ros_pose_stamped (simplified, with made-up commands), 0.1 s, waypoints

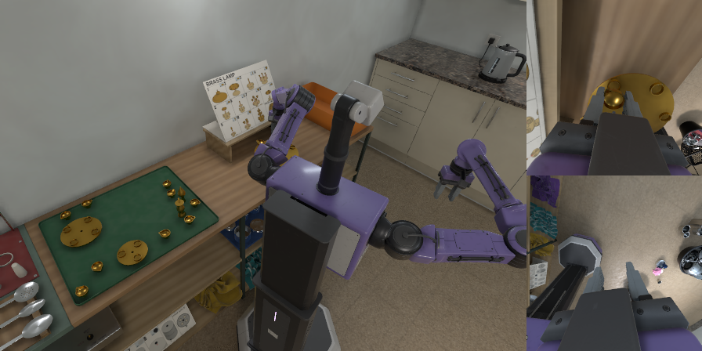R 456 -308 1029, 0 0 -100, 42 -91 0, 42. L 522 486 928, 0 0 -100, -3 -100 0, 36. Base. Camera -620 -224 1832, 61 42 -67, 59 -80 4
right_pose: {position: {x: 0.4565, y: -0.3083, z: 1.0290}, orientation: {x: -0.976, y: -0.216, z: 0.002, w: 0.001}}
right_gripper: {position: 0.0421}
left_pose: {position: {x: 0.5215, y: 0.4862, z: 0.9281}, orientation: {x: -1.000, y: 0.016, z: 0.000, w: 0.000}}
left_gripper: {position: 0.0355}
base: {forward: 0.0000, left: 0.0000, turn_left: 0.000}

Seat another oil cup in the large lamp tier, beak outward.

right_pose: {position: {x: 0.4564, y: -0.3081, z: 1.0291}, orientation: {x: -0.976, y: -0.216, z: 0.002, w: 0.002}}
left_pose: {position: {x: 0.5213, y: 0.4857, z: 0.9129}, orientation: {x: -1.000, y: 0.016, z: 0.000, w: -0.002}}
left_gripper: {position: 0.0255}
base: {forward: 0.0000, left: 0.0000, turn_left: -0.001}
